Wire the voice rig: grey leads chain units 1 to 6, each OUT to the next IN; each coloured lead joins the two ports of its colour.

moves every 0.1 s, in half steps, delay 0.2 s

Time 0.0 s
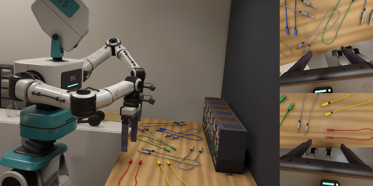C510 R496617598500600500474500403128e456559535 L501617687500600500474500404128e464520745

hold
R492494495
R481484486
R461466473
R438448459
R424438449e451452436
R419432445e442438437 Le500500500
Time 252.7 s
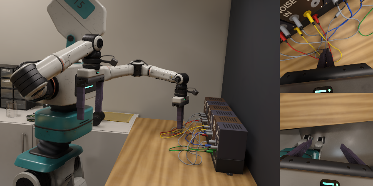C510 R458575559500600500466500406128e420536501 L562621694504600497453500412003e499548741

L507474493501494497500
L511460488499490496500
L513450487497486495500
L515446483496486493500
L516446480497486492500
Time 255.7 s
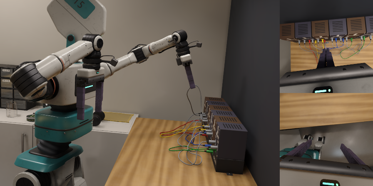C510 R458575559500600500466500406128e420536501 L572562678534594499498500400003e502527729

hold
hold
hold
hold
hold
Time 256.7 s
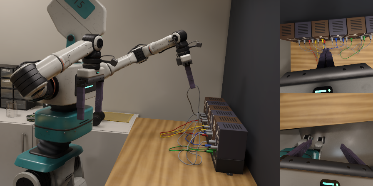C510 R458575559500600500466500406128e420536501 L572562678534594499498500400003e502527729

hold
hold
hold
hold
hold
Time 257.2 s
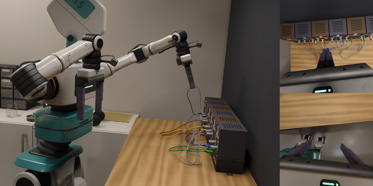C510 R458575559500600500466500406128e420536501 L572562678534594499498500400003e502527729

hold
hold
hold
hold
hold
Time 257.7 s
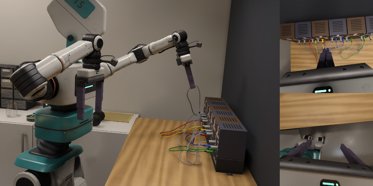C510 R458575559500600500466500406128e420536501 L572562678534594499498500400003e502527729

hold
hold
hold
hold
hold
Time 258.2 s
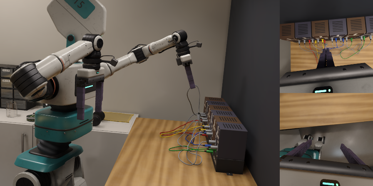C510 R458575559500600500466500406128e420536501 L572562678534594499498500400003e502527729

hold
hold
hold
L497498509
L494496520499498498500
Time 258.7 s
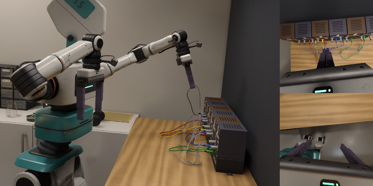C510 R458575559500600500466500406128e420536501 L572562678534594499498500400003e502527729

L492492539
L489490553500498500500
L487490561
L488490565500496500500
L490490566500494500500
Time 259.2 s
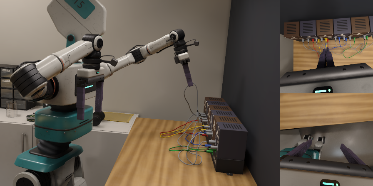C510 R458575559500600500466500406128e420536501 L570560690534594499499500400003e497530736

L492492565501494502500
L498496566501494502500
L500498567502494499500
L502500565502494499500
L503500567500494500500
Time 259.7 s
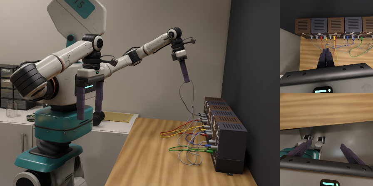C510 R458575559500600500466500406128e420536501 L568558708534594501504500400003e492534744

L503500567500492500500e484506515
L503500567502492499500e481502515
L502500565502490499500e486506512
L499502565500486500500
L498506566500484500500
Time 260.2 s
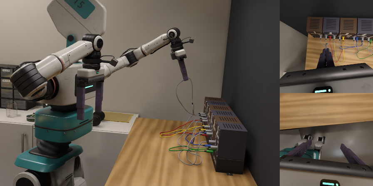C510 R458575559500600500466500406128e420536501 L569559727534594504512500401003e488536748

L498506566500482500500
L493508566501478502500
L488514563501474502500
L481522555501466502500
L471530547499460503500
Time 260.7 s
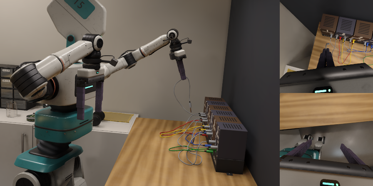C510 R458575559500600500466500406128e420536501 L568561745532594510531500405003e485539750

L460536533497456507500
L455542522495456508500
L457548514495458508500
L458550508496460505500
L461548506497466502500
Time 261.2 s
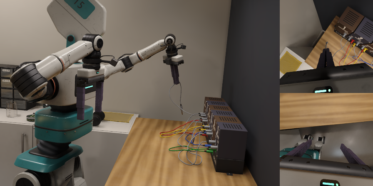C510 R458575559500600500466500406128e420536501 L557572754521596518566500425003e480546755

L467544505498472501500
L478532503498482501500
L488520500498490501500
L496510501
hold
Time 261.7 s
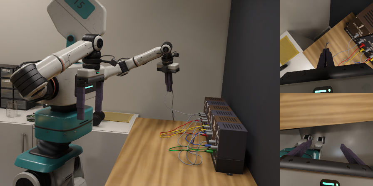C510 R458575559500600500466500406128e420536501 L550582755515597521581500442003e475552758

hold
hold
hold
hold
hold
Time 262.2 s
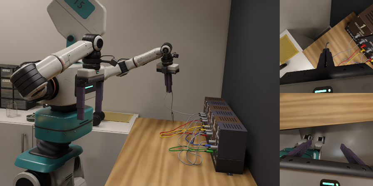C510 R458575559500600500466500406128e420536501 L550582755515597521581500442003e475552758

hold
hold
hold
hold
hold
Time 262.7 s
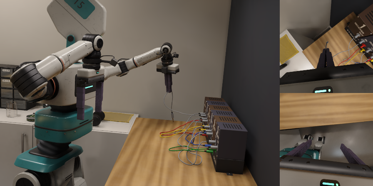C510 R458575559500600500466500406128e420536501 L550582755515597521581500442003e475552758

hold
hold
hold
hold
hold
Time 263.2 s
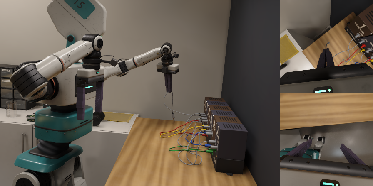C510 R458575559500600500466500406128e420536501 L550582755515597521581500442003e475552758

hold
hold
hold
hold
hold
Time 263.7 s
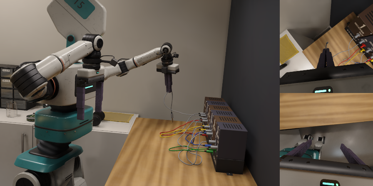C510 R458575559500600500466500406128e420536501 L550582755515597521581500442003e475552758

hold
hold
hold
hold
hold
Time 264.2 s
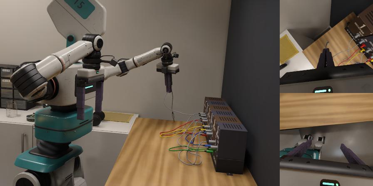C510 R458575559500600500466500406128e420536501 L550582755515597521581500442003e475552758

hold
hold
hold
hold
hold
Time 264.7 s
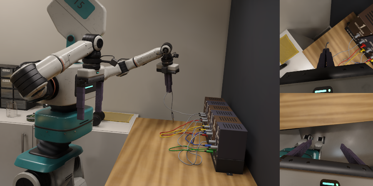C510 R458575559500600500466500406128e420536501 L550582755515597521581500442003e475552758

hold
hold
hold
hold
hold
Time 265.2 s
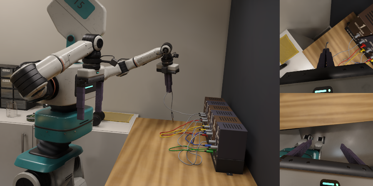C510 R458575559500600500466500406128e420536501 L550582755515597521581500442003e475552758

L499508498
L498518497
L491528487
L483532473
L474528464498500501500
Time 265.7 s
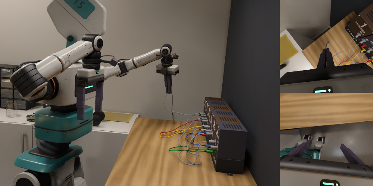C510 R458575559500600500466500406128e420536501 L549586753515597521581500442003e474553759

L471522459497500502500
L470524458
L470526458497500502500
L471528459
L474530460497500502500
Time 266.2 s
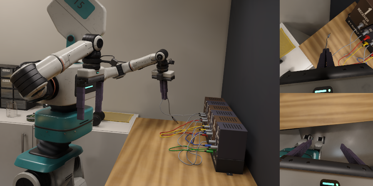C510 R458575559500600500466500406128e420536501 L541593743515597520582500442003e469557760

L473534463496500505500
L474538464494500506500
L476542468493500504500
Re499500498 L479542468492500503500e489516502
L481544472492500505500
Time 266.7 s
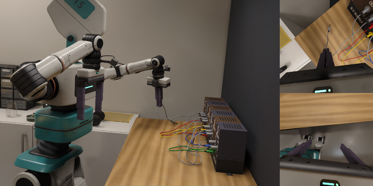C510 R458575559500600500466500406128e420536501 L534603733511598516582500442003e467559761

L483546473492500505500
L481550474492500505500
L482548476492500505500
L485546481493500504500
L489542483495500503500
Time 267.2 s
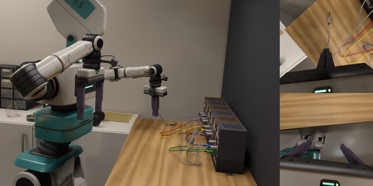C510 R458575559500600500466500406128e420536501 L529616725506599509582500442003e464561762

L491530487495500503500
L496518493
L498508497
hold
L500500500
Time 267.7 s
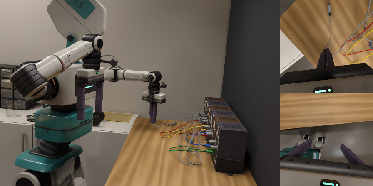C510 R458575559500600500466500406128e420536501 L527623722504600506582500442003e463561762

hold
L500500500500500500519
hold
hold
hold
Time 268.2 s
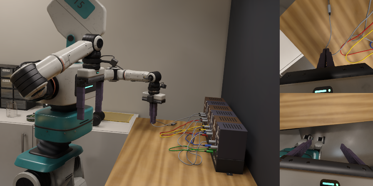C510 R458575559500600500466500406128e420536501 L527623722504600506582500442011e463562762

L501498502
L503486505
L509472511
L526458529503502498500
L544452545508502495500
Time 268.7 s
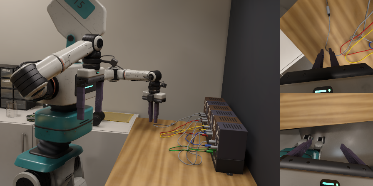C510 R458575559500600500466500406128e420536501 L528620723504600506582500442022e464561762

L562468558512502492500
L573488565515502490500
L578498569516502487500
L578500569517502486500
L573500565516502487500
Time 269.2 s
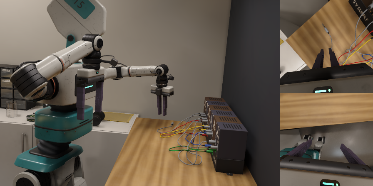C510 R458575559500600500466500406128e420536501 L545613739512598516581500441022e470557760

L566500557514502488500
L549500542511502491500
L529500526508502495500
L513500513
hold
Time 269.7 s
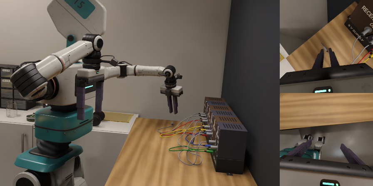C510 R458575559500600500466500406128e420536501 L560613752520594526580500439022e475554758

hold
hold
hold
L498512501502488499500
L497526502501472497500
L494540506499456498500
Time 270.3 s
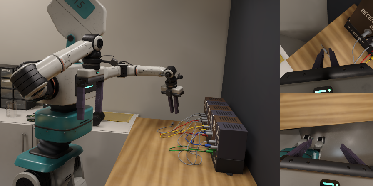C510 R458575559500600500466500406128e420536501 L560614753520594528582500442022e476554758

L493552507500446500500
L493560504500452500500
L495560503500466500500
L497546502500482500500
L500528500
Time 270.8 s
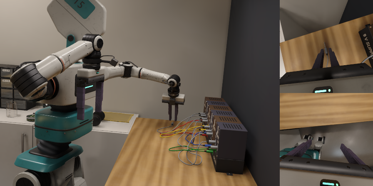C510 R458575559500600500466500406128e420536501 L559628754507594534598500480022e483553754

L500512500
hold
hold
hold
hold
L500500500500500500478
